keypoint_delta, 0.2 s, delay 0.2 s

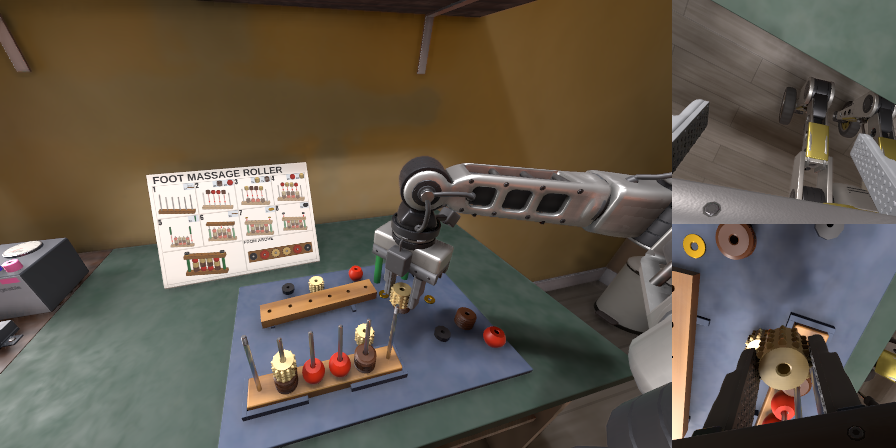R 117 329 313, 0 100 1, 71 1 -70, 38. L -366 199 -6, 0 100 0, 88 0 48, 110. Base. Camera 1214, 0 51 86, 100 0 0

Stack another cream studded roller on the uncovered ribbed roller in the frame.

R455444460504500491499499509 L500500500 B500500500
